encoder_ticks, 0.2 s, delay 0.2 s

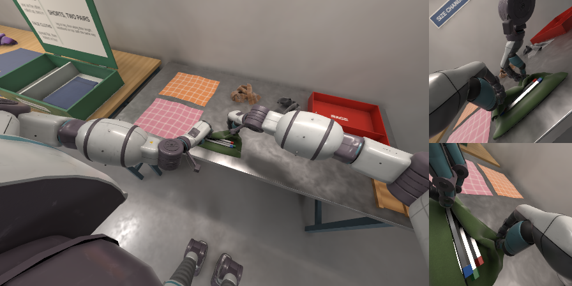R joints 84 25 -95 99 38 -48 47, 647 140 19, 2 3 -100, 71 70 4, 0, tips 23 52 151, 29 71 154, 6 66 152. L joints 54 71 -83 136 -26 -64 89, 521 237 79, 49 5 -87, -87 15 -47, 0, tips 21 -57 150, 32 -64 153, 6 -66 153. Torso joints 513. Base. Head 24 57. Camera 155 28 670, 49 22 -84, 41 -91 0
3003,2327,966,3177,2477,1499,2578,0,23,52,151,29,71,154,6,66,152,2664,2851,1100,3601,1751,1317,3065,0,21,-57,150,32,-64,153,6,-66,153,513,0,0,2048,2323,2701

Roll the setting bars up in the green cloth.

3006,2335,972,3196,2475,1483,2586,0,25,77,140,29,51,146,6,61,150,2664,2852,1100,3602,1751,1317,3065,0,25,-78,140,29,-48,145,7,-58,150,513,0,0,2048,2322,2701
